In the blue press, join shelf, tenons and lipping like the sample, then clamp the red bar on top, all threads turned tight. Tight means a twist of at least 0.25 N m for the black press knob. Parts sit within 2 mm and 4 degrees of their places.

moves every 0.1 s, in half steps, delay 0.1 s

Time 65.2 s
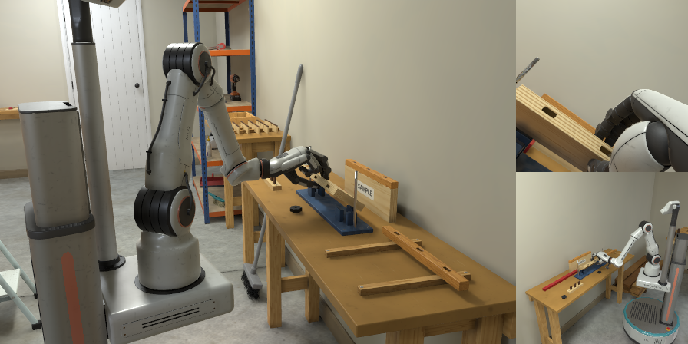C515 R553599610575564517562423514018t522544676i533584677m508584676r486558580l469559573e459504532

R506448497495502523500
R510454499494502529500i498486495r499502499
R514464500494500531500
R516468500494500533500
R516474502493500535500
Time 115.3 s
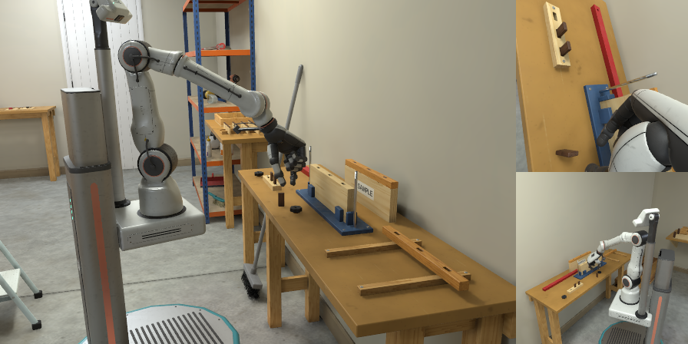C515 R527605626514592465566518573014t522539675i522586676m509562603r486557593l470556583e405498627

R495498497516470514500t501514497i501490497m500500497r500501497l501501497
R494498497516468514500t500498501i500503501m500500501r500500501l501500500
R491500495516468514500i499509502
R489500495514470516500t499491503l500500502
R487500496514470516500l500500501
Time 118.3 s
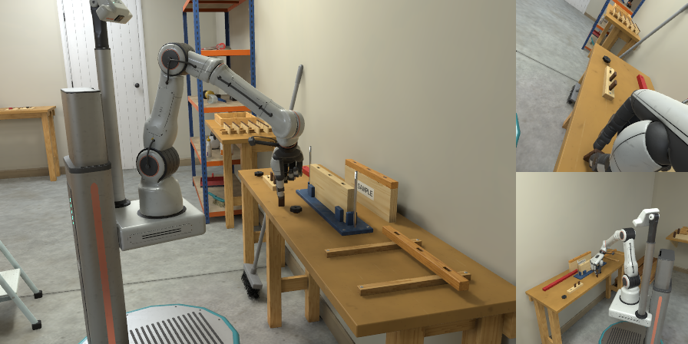C515 R521615625500600500504500600000t521553677i524580679m507562606r486557594l470556585e439501619

Rt501511497i501490496r500500496
R498498500m501500495r500500496l501501496
R498486500i501491497m501500495r500500496l501501496
R500472500r500501496
R500464500500502500500m500500496r500501496l501501497
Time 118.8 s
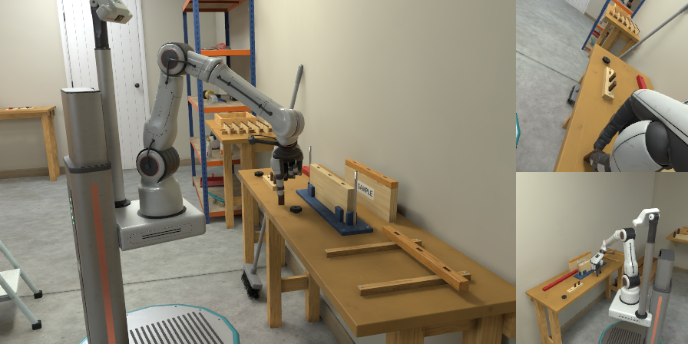C515 R521613625500600500504500600000t521555676i524579678m509561598r486557588l470557578e438501619

R500462502500504502500m500500496r500501496l500501497
R507460505500514502500
R514456510500526500500m500500496r500501496l500501497
R518458514500532500500
R522464515500534500500m500501497r500501497l500501498
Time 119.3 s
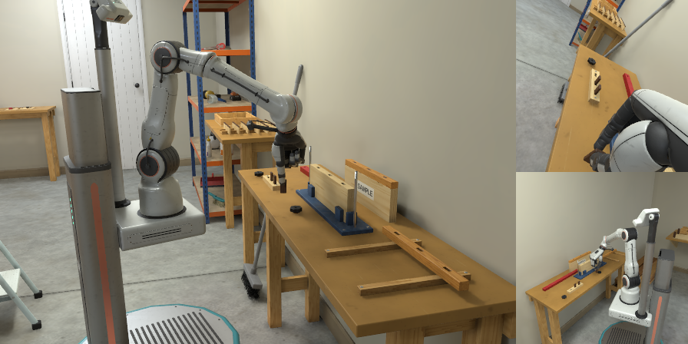C515 R523602627499600500518500598000t521555676i523579678m509562593r486558582l469558574e433499621

R525468517500534498500m500501497r499502498
R523470517500534498500
R520474515500534498500i501490497m500502498r499502499l500501499
R520474515500536498500
R520476515500536498500
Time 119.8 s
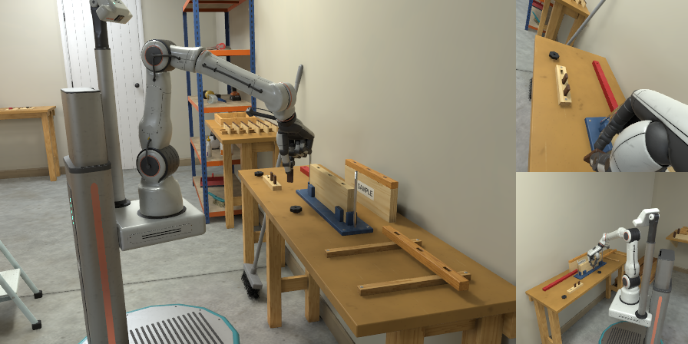C515 R529594631499600500549500587000t521555676i523579678m509564589r485560580l469560572e425498624

R522476515500536498500
R522476515500534498500
R520476515500534498500
R520478515498534498500
R520478513498536498500
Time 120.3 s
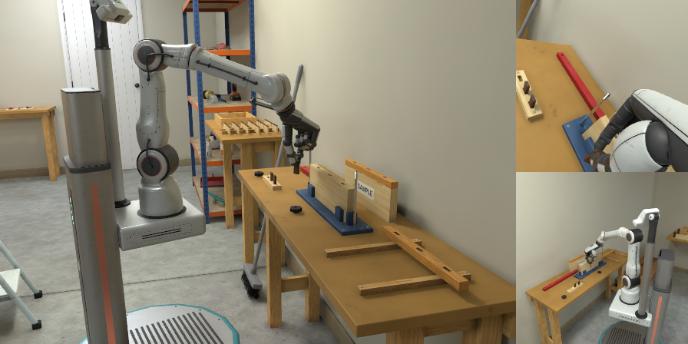C515 R535588635498600501575501566000t521555676i523579678m509564588r485560579l469560572e418497626

R522476515499536496500
R523476517499534496500
R525476517498534498500
R527476519498534498500
R529474520500534498500
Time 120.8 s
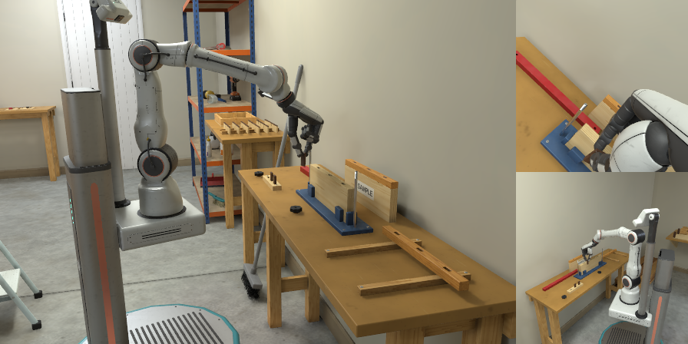C515 R542581640498600500593501537000t521555676i523579678m509564588r485560579l469560572e413497626

R529478522500532498500
R525494519500526498500
R518512512500520498500
R509512505500510498500
hold
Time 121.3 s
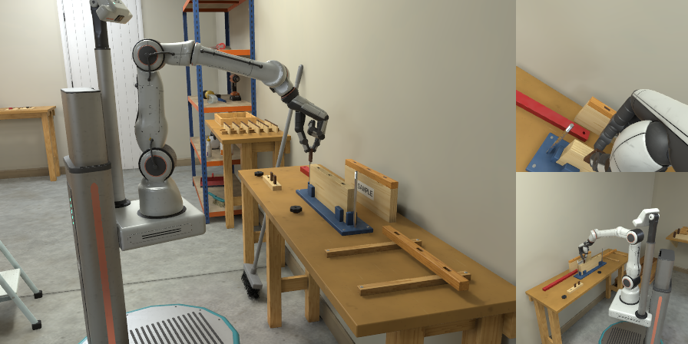C515 R549580644499600501599501513000t521555676i523579678m509564588r485560579l469560572e416497626

hold
R498500498
hold
hold
Rt500509497r500501500
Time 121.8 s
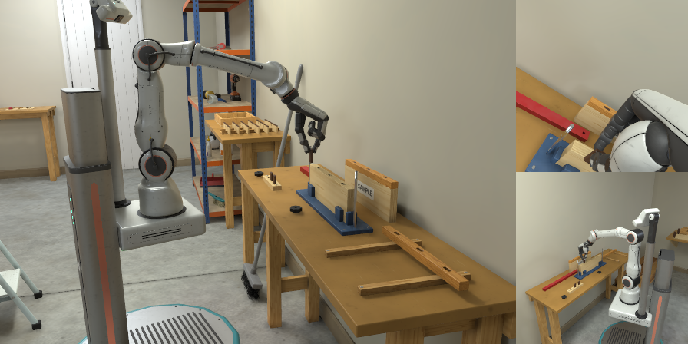C515 R549580645500600501599500513000t521555676i523579678m509564588r485560579l469560572e416497626

R498500498
hold
hold
hold
R509502491499504496500
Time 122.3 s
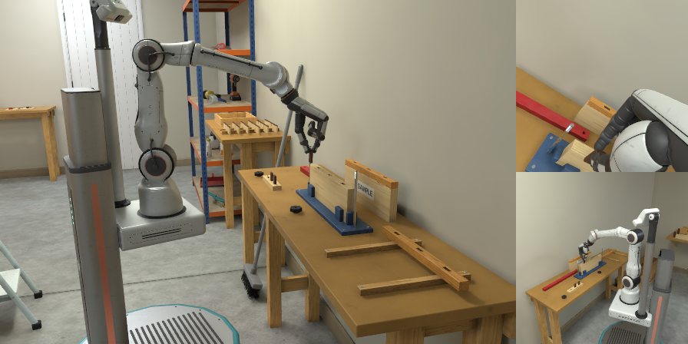C515 R549580644500600501599500513000t520555676i523579678m509564588r486561580l469560572e416497626

R518504483501506490500
R522508481502506488500
R520512483502506488500
R511514488499504492500
R501510496499502496500
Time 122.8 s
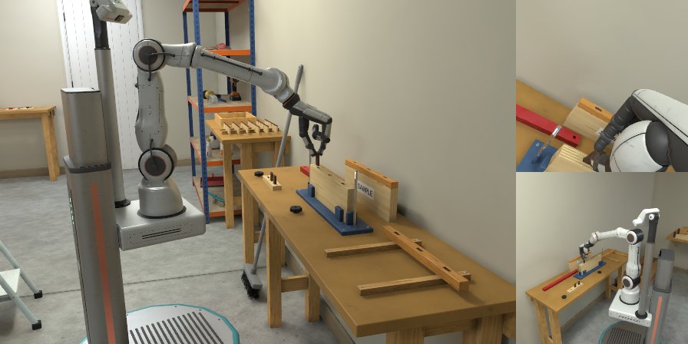C515 R554583640508600502599492508000t520555676i523579678m509564588r486561580l469560572e416497626

R498506500
R500506500
R500508500
R498508500
hold
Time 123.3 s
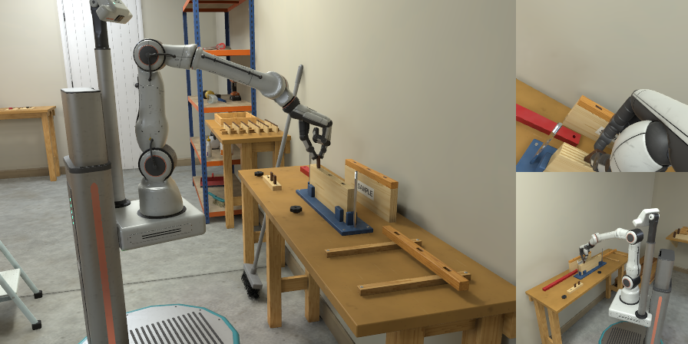C515 R554585640509600501599491508000t520555676i523579678m509564588r486561580l469560572e416497626

hold
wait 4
R500498500
hold
hold
R498512498
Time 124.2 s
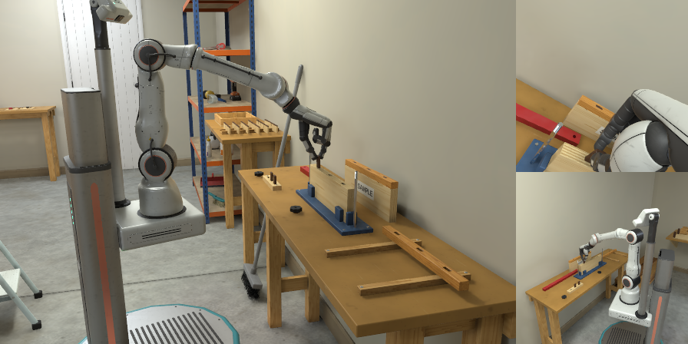C515 R554585640509600501599491508000t520555676i523579678m509564588r486561580l469560572e417497626

R498526498
R500528500
R500520500
R498510500
hold
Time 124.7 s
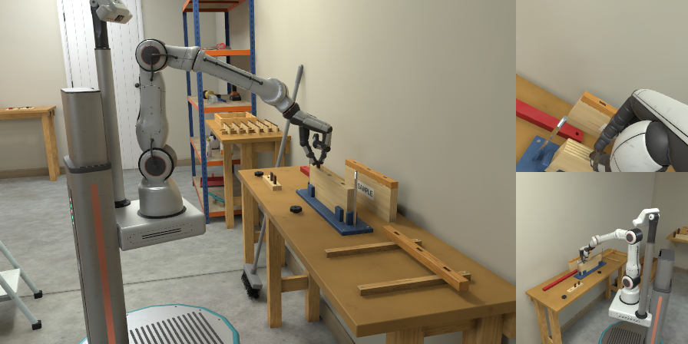C515 R554591640509600501599491508000t520555676i523579678m509564588r486561580l469560572e418497626

hold
Rt501507498i501492497
Rt500502499i500497499
R498496498t500499500i500501500
R498492498t500499500i500501500
R500480500t500498500i500502500
R500466500t500498500i500502500
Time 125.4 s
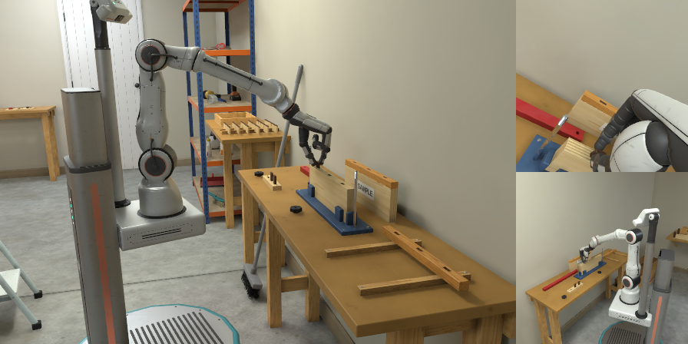C515 R554590640509600501599491508000t519553676i523581678m509565589r486561580l469560572e418497626

R496448501t500494500i499506500m500499502r500499502l500499502
R490438501500498502500t501489500i498511500m500498509r500500505l501496504
R467436513500496502500t502488501i499511500m500499506r500498505l502495506
R443448528498496502500m500499510r500497509l501499505
R430472546498496502500m499499507r500498507l501500504
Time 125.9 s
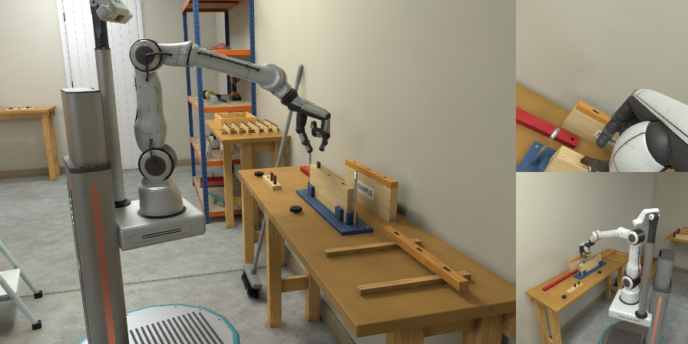C515 R551577642509600502599491509012t520543676i522591678m509563595r486560584l469556576e412497626

R427504558499494504500m499499507r500501505l501500503
R430524566501494506500r500500503l500500502
R431530570501494506500i499500500m500500503r500500503l500500502
R437536571501494506500r500499502l500500503
R444538574501494506500r500499502
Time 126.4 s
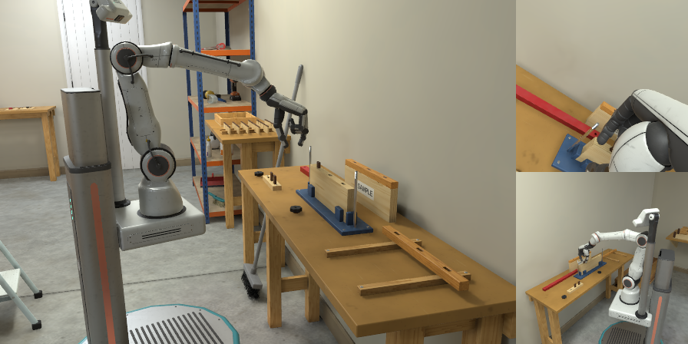C515 R532577657506600501599494514018t521539677i522594678m509561604r486558592l469556581e397499622

R448542576501492506500l501500502
R450544578501492506500
R454548579501494506500l501500501
R461550580501494506500
R470552579
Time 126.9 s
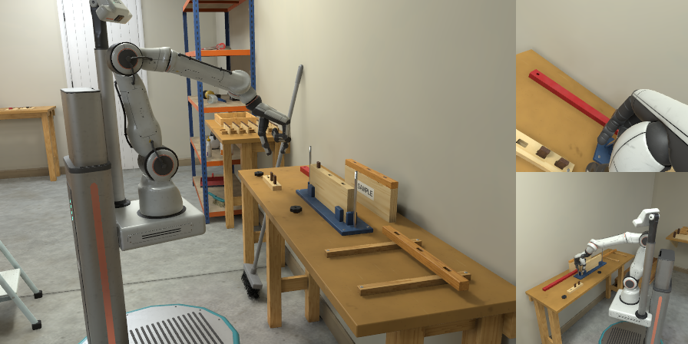C515 R518589678503600500598498519018t521539677i521595678m509561605r486557594l470556584e398500616

R480556575503496504500
R495550553503496504500i500499500
R506544531m499501501
R508526513
R502508502502498500500i500499500
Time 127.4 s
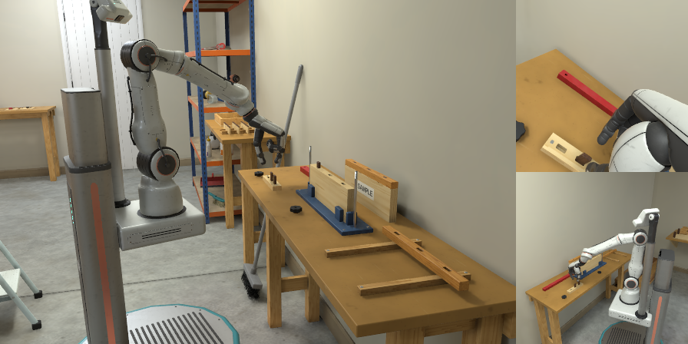C515 R514602694500600500598500522018t521539677i522595678m509561605r486557594l470556584e409498621

R500498498
Ri501499500
hold
Rm499500500
R502500498
hold
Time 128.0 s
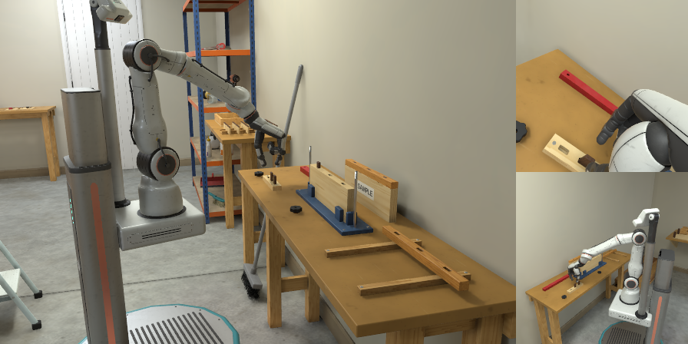C515 R514603695500600500597500523018t521539677i523594678m508562605r486557594l470556584e410498622

Rm499500500
hold
Rm499500500
Ri501500500m499500500
R500508498t500506500i501495500
R501522496500502500500
R501534496t500506500
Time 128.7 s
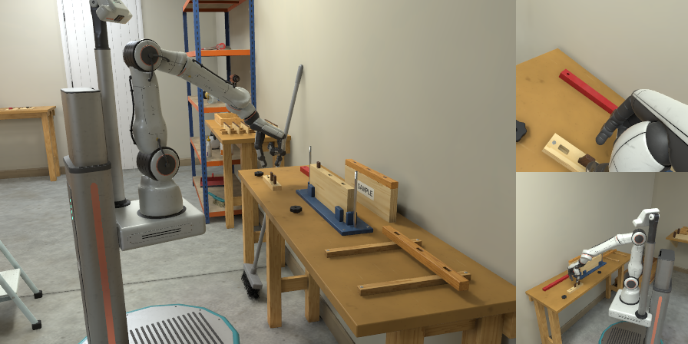C515 R514605695500600500597500523014t521542677i524592679m506562605r486557594l470556584e410497622

R499540496t500505500i501494500m499500501
R499532496t500505500i501494500
R500522498t500505500i501494500
R500510500t500505500i501494500m499500500
Rt500505500i501494500
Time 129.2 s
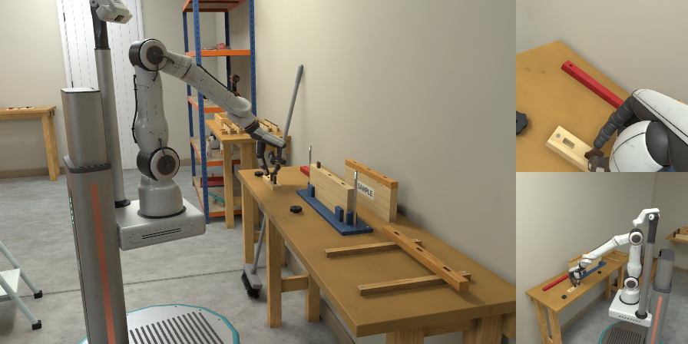C515 R515614694500600500598500522002t521550677i526584679m505561606r486557594l470556584e414497625

Rt500505500i501494500
Rt500506500i501494500
Rt500503499i499497499m501500500
R500500498t501507497i500493496m502500497r500500497l500500498
Rt501510496i500488495m502499495r500500496l501500496
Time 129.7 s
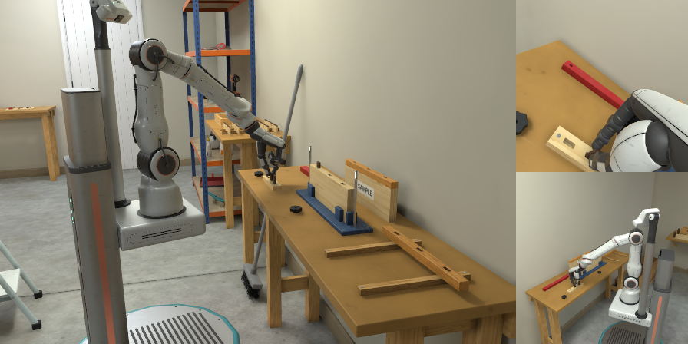C515 R515613694500600500598500522000t521554677i527579679m505561606r486557594l470556584e414497625

Rt501511496i500488495r500500496
Rm501500495r500500496l501501496
Rm501500495r500500496l501501496
Ri500489496r500500496
R498490498m501500496r500501496l500501497
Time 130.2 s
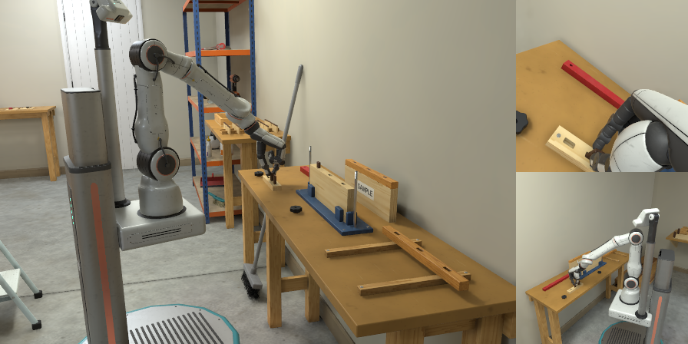C515 R515614694500600500598500522000t521555676i526578678m508561597r486557587l470557578e414497625

R500478498i500489496m501500496r500501496l500501497
R500464498
R500456498i500489496m501501496r499501496l500501497
R496448488500502500500
R493440467
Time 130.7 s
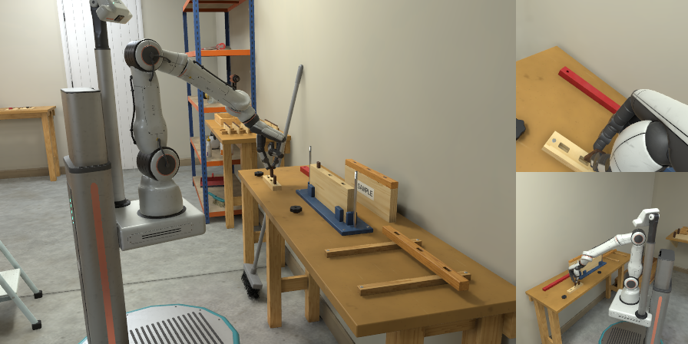C515 R514605694500600500598500522000t519555676i524578678m509562592r486558582l470558574e411497623

R500438441500504500500m500502498r500502499l500501499
R511446420
R523456406500506502500
R533462403500508502500r499502499
R539468404498506500500
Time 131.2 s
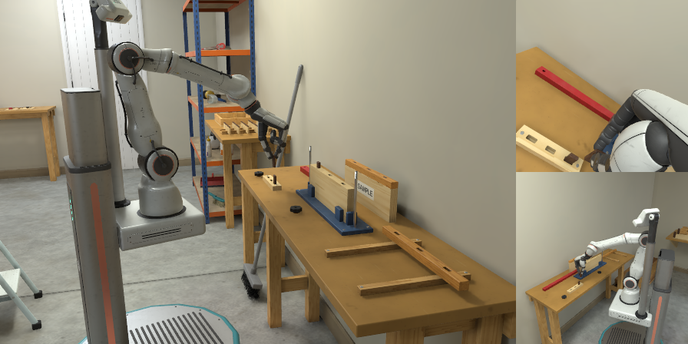C515 R517591675500600502598500518000t519554676i523578678m509564589r486560580l469560572e398499617

R543470405496506501500
R546472407498508500500
R548474407498508498500
R550476406498508498500
R552478408498508500500
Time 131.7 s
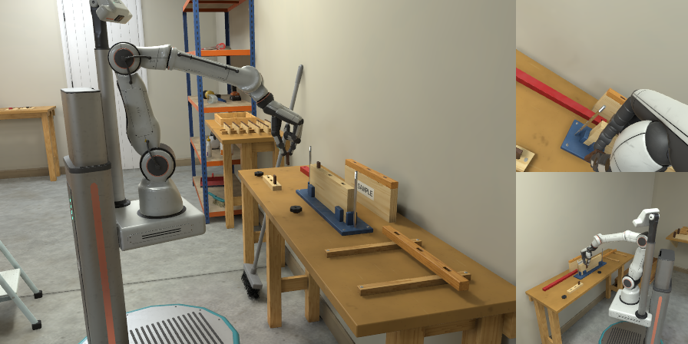C515 R529583649500600502599500512000t519554676i523578678m509564589r485561580l469560572e396499623

R554480410498508500500
R558480411496506499500
R561482417496506499500
R566488420498506500500
R563500433
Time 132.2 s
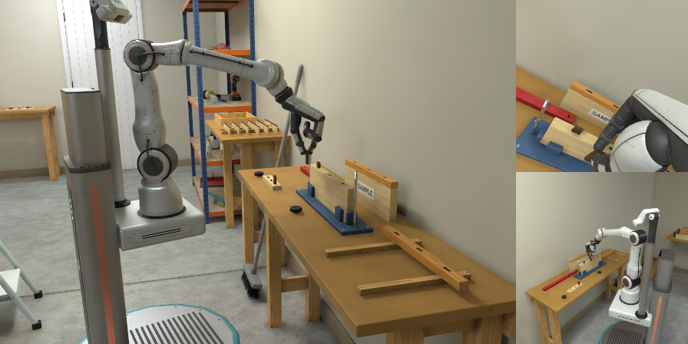C515 R545577626499600501600500506000t519554676i523578678m509564589r485561580l469560572e409497627

R551514459498504498500
R530518482
R511510494
hold
hold
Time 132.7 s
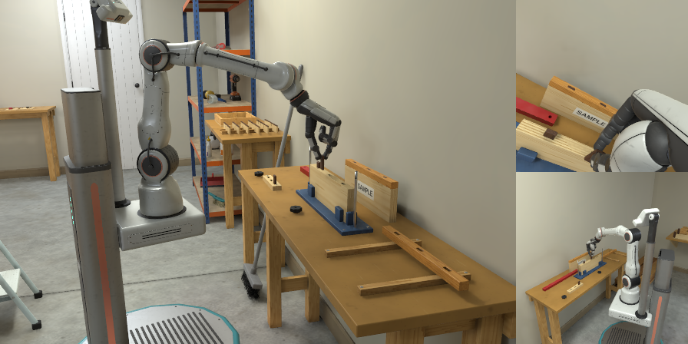C515 R555580617499600501600501504000t519554676i523578678m509564589r485561580l469560572e422498625

hold
R500500500
R502500500
R511502492500498498500
R520504485502494498500
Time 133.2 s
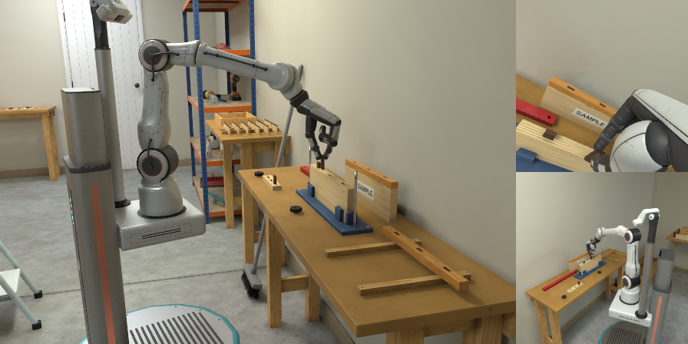C515 R556580617500600501600500504000t519554676i523578678m509564589r485561580l469560572e422498625

R526510480502492498500t502510497
R524516483502492498500
R515514490
R503508495
R498508500
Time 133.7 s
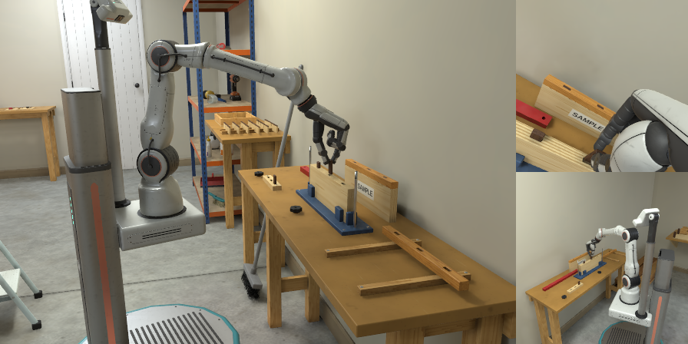C515 R561583613501600502600499510000t519554676i523578678m509564589r485561580l469560572e429498624

R496508501
R498508500
R498506500
hold
hold
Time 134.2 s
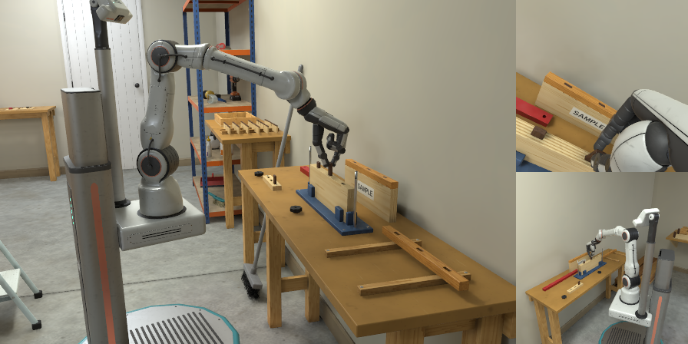C515 R561586614501600502600498509000t519554676i523578678m509564589r485561580l469560572e429498623

hold
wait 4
R496512503
R496526503
R498528500
R500520498t501510497
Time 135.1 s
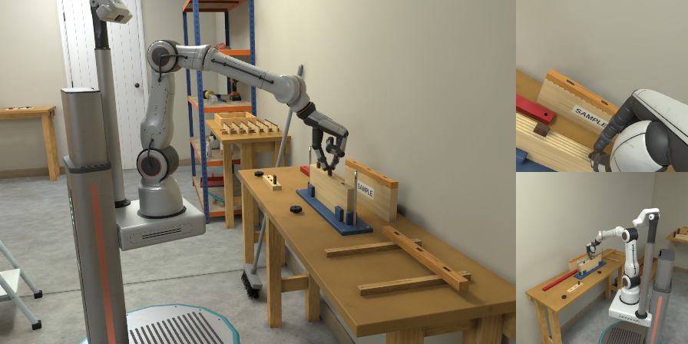C515 R561589614502600502600498509000t519555676i523578678m509564589r485561580l469560572e429498623

R498510500
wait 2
Rt501508498i501491497
R498498500t500503499i500497499
R498496500t500499500i500501500
R498492500t500499500i500501500
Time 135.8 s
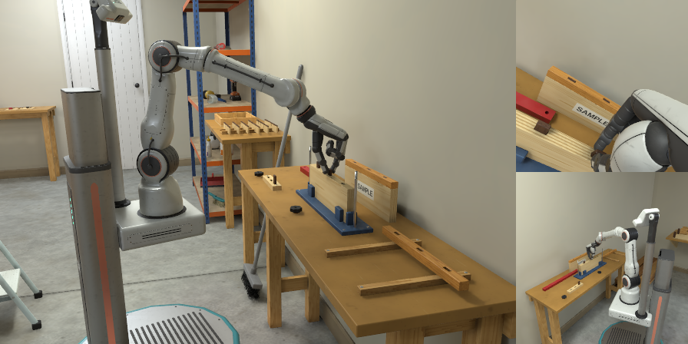C515 R561591614502600502600498509000t518554676i523579678m509564589r485561580l469560572e430499623

R500478500t500498500i500502500
R498462500t501498500i500502500
R487446506t501494500i499506500m500499502r500499502l500499502
R474440514500498500500t502489500i498511500m500501505r500498506l500500504
R453454537t502488500i498512500m500498509r500498505l500498505
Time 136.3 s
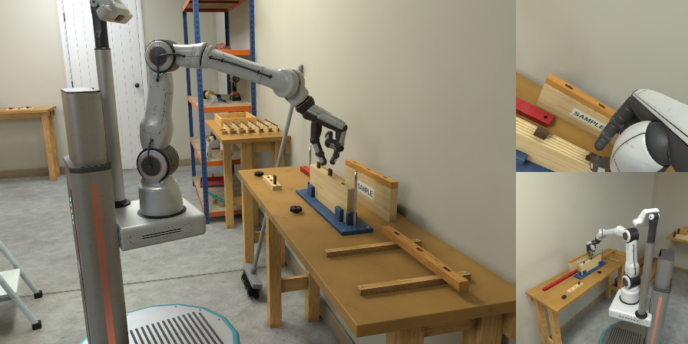C515 R559582615502600502600498510003t518549676i523584678m509564591r486560581l469559573e427498624

R434480562498496502500t502492500i499508500m500499505r500498509l501497508
R426498579m499498509
R431510584500496502500m499499507r500499507l501500504
R435516588500494502500m500498505r500500503l501500502
R440520589500494502500m500500503r500500502l501500502
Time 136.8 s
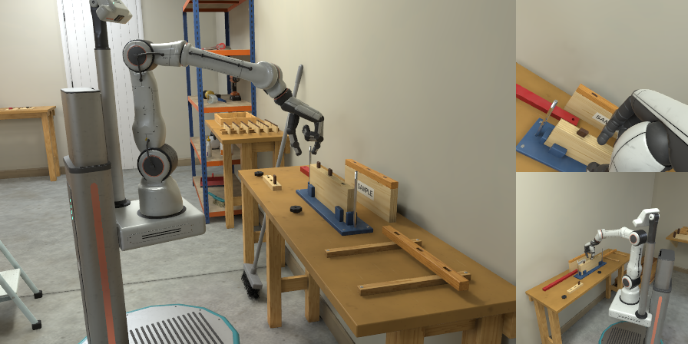C515 R542579633502600501599498513017t521539676i522594678m509561603r486557592l469556582e409498627

R441522587500494502500t501500500m500501502r500500501
R444524589502494502500l501499502
R446524588502494502500
R446528590503494504500
R450530592502494502500
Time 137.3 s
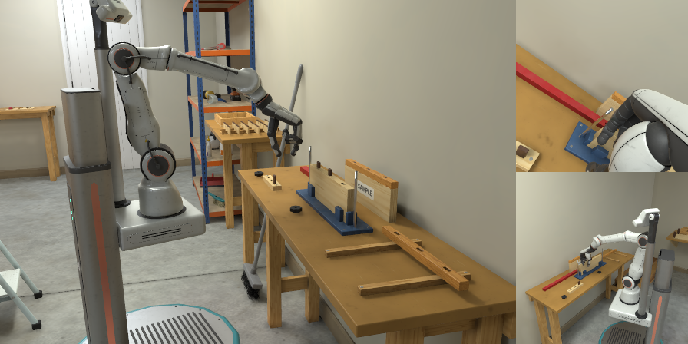C515 R526586657501600500598499518018t521539676i522594678m509562605r486557594l470555585e396499622

R458534591500494502500
R466544590
R479554580502496502500
R493558551
R501554524
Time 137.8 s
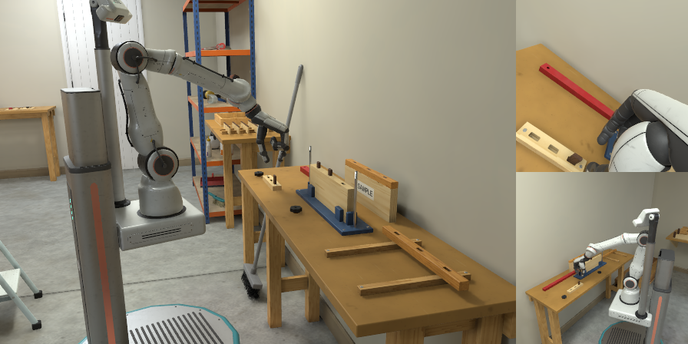C515 R517598680501600499598499522018t521539676i522594678m509562605r486557594l470555585e401499618

R503532506504498501500
R502510500
hold
R500500498500500500500m499500500
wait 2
Ri501500500
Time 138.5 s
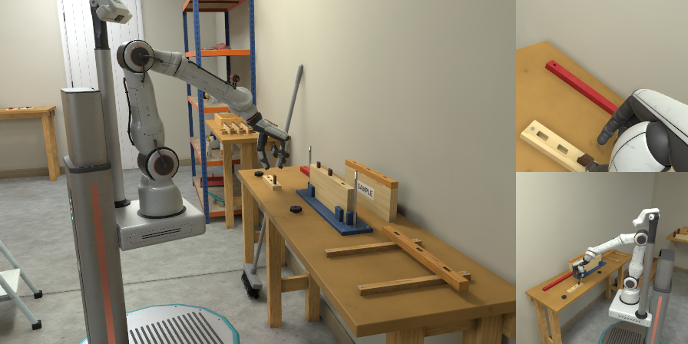C515 R517604682500600500597500522018t521539676i522594678m508562605r486557594l470555585e405498620

hold
hold
R502500498
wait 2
R500498500
hold
R500508500t500504500i500496500
R498522500m499500500
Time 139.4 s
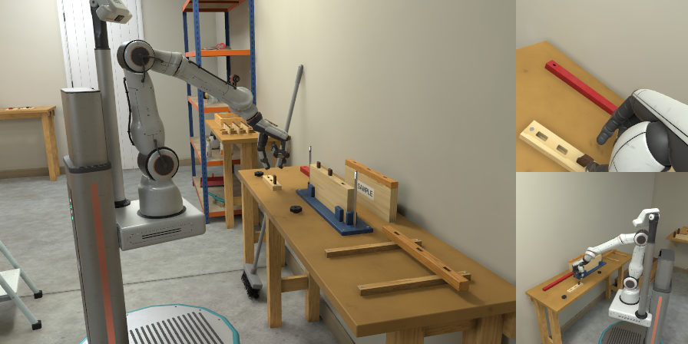C515 R517604682500600500597500522017t521539676i523594678m508562605r486557594l470555585e405498620

R498534500i500495500
R498538498t500503501i501495500
R500532498i501495500
R500522498t500504500i501495500
R500512500t499506500i500495500
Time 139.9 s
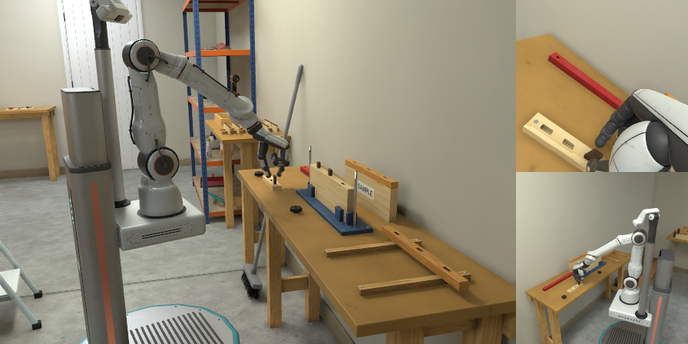C515 R517613682500600500597500522008t522544677i524587678m507561605r486557594l470555585e409498623

R500502500t499506500i500495500
Rt500505500i500495500
Rt500506500i500494500
Rt500506500i500494500
Rt500506500
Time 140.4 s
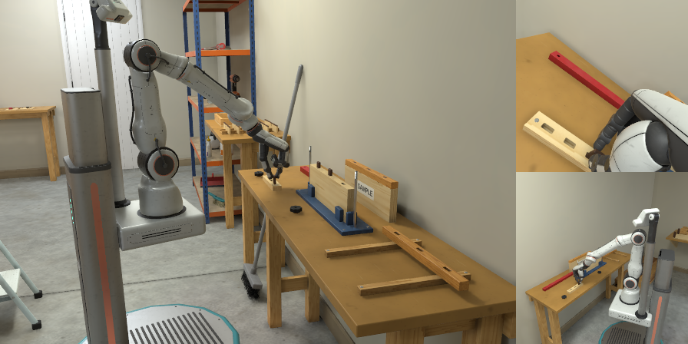C515 R517614682500600500597500522000t521552677i524579679m507562605r486557594l470555585e410498623

Rt501504498i501495498m501500500l500500499
Rt501508497i501491496m501500496r500501496l500501497
Rt501511496i501487495m501500495r500500496l501500496
Rt501511496m501500495r500500496l501501496
Rt501512496m501500495r500500496l501501496
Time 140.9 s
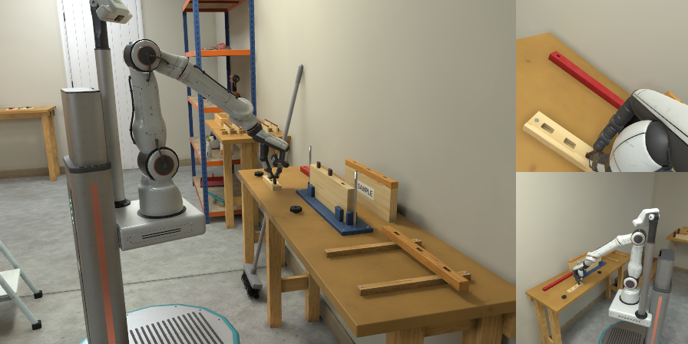C515 R517614682500600500597500522000t521554677i524578678m508562601r486557590l470556581e410498623

R500492498t502512496m501500496r500500496
R500478498m500500496r500501496l501501497
R500464498m500500496r500501496l500501497
R498456500
R500450486500502500500m500500496r500501496l500501497
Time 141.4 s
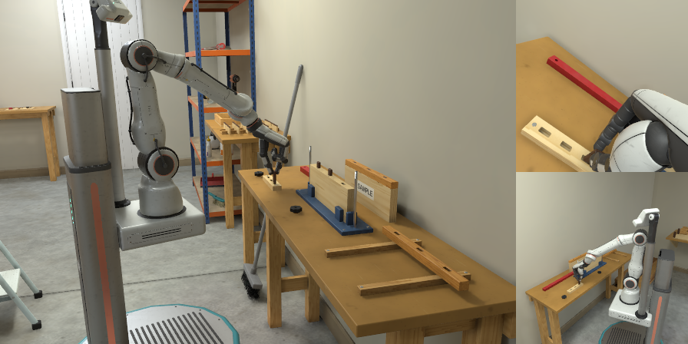C515 R517608682500600500597500522000t521554676i523578678m509562595r486558584l470558576e408498622

R501438464m500501496l500501497
R508438438
R521450418500502500500m500501497r499502498l500501498
R534462407498504502500
R541468403
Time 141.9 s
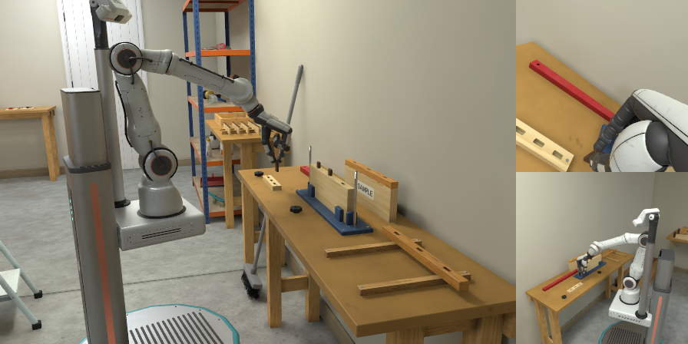C515 R520594667501600501598499521000t521554676i523578678m509563590r486560580l469559572e397499619

R543472405498502500500
R545474403498504498500
R545476403498504500500
R545476405498504500500
R545478405
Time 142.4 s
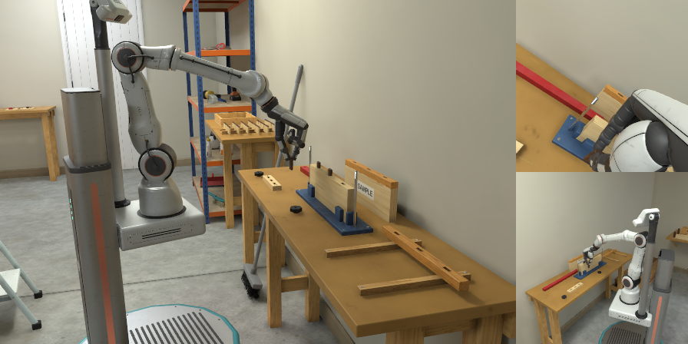C515 R532586642500600502598500518000t521554676i523578678m509563589r486560580l469559572e399499625

R545478403498504498500
R545480403
R543480405498504500500
R544482407498504500500
R545482405498504498500
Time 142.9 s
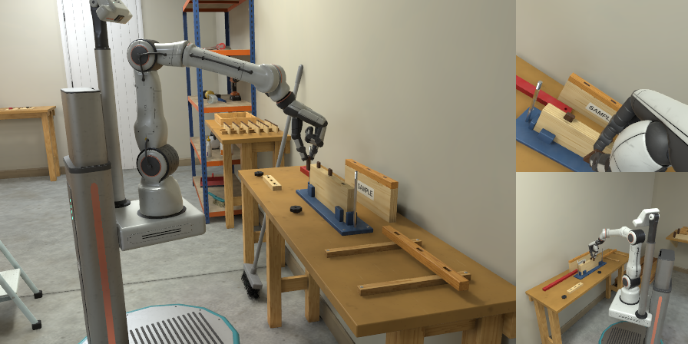C515 R545580615500600502599500515000t521554676i523578678m509563589r486560580l469559572e413497627

R550484408498504498500
R554488412
R551500428498502500500
R542516454
R527518478498502498500
